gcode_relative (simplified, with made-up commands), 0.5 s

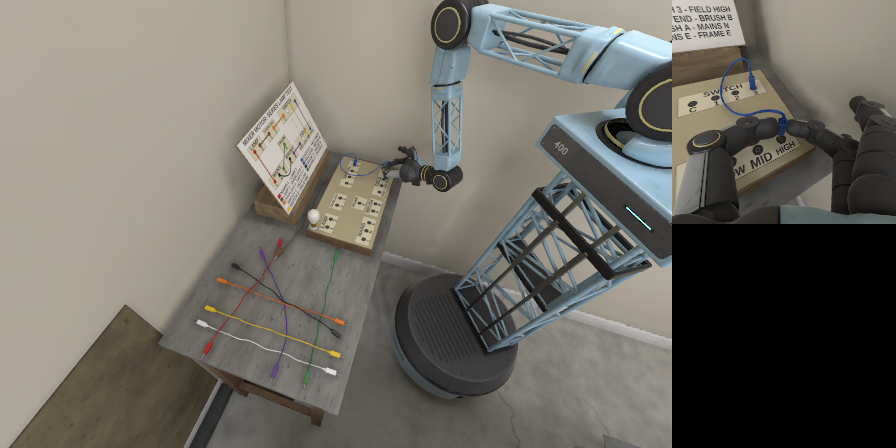R 308 -539 893, 41 -81 -42, -89 -46 3, 7, tips 0 -18 158, 30 94 176, 0 12 160, -30 94 176. Base. Camera 820 333 1732, -20 -58 -79, -96 26 6

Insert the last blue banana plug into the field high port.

G91 G1 X0.3 Y-1.3 Z-11.2 A-0.1 B0.1 C0.0 S0.0
